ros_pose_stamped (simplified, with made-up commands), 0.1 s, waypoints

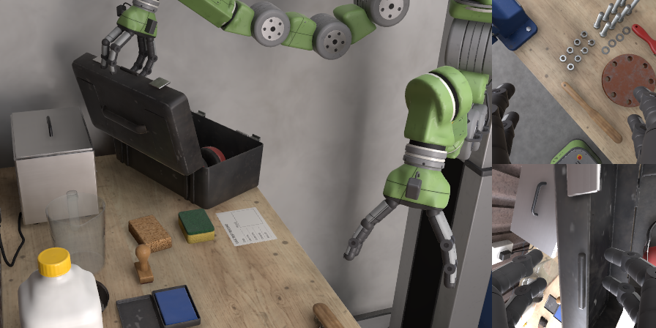R 761 -193 331, 38 11 -92, -82 -41 -39, 68, tips 19 -42 147, 18 42 147, -18 42 147, -18 -41 146. L 490 612 273, 26 27 -93, 73 -69 1, 126, tips 18 74 147, 18 -74 147, -18 -74 147, -18 74 147. Camera 991 1283 846, -31 -83 -46, -94 33 3
right_pose: {position: {x: 0.7606, y: -0.1931, z: 0.3313}, orientation: {x: -0.827, y: 0.523, z: -0.137, w: 0.150}}
right_gripper: {position: 0.0678}
right_thumb: {thumb_x: 0.0187, thumb_y: -0.0419, thumb_z: 0.1466}
right_index: {index_x: 0.0184, index_y: 0.0419, index_z: 0.1466}
right_middle: {middle_x: -0.0184, middle_y: 0.0418, middle_z: 0.1466}
right_ring: {ring_x: -0.0184, ring_y: -0.0414, ring_z: 0.1464}
left_pose: {position: {x: 0.4901, y: 0.6125, z: 0.2734}, orientation: {x: -0.901, y: -0.390, z: -0.178, w: 0.072}}
left_gripper: {position: 0.1261}
left_thumb: {thumb_x: 0.0184, thumb_y: 0.0740, thumb_z: 0.1466}
left_index: {index_x: 0.0184, index_y: -0.0741, index_z: 0.1465}
left_middle: {middle_x: -0.0184, middle_y: -0.0741, middle_z: 0.1465}
left_ring: {ring_x: -0.0184, ring_y: 0.0741, ring_z: 0.1465}

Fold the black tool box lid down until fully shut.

right_pose: {position: {x: 0.7834, y: -0.1849, z: 0.2672}, orientation: {x: -0.800, y: 0.553, z: -0.132, w: 0.190}}
right_gripper: {position: 0.0681}
right_thumb: {thumb_x: 0.0187, thumb_y: -0.0424, thumb_z: 0.1466}
right_index: {index_x: 0.0184, index_y: 0.0423, index_z: 0.1466}
right_middle: {middle_x: -0.0184, middle_y: 0.0419, middle_z: 0.1467}
right_ring: {ring_x: -0.0184, ring_y: -0.0418, ring_z: 0.1464}
left_pose: {position: {x: 0.4903, y: 0.6116, z: 0.2729}, orientation: {x: -0.903, y: -0.387, z: -0.175, w: 0.070}}
